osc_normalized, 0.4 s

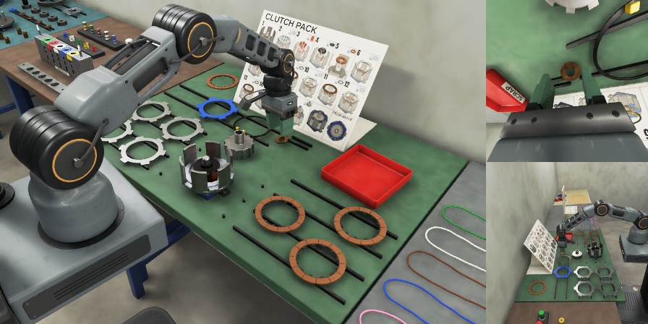R 645 55 52, -2 -15 -99, 10 98 -15, 48. Base. Camera -63 -631 703, 50 60 -62, 76 -64 -1

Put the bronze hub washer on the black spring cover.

[-0.002, 0.004, -0.039, -0.004, -0.010, -0.012, -0.02, 0.000, 0.000, 0.000]
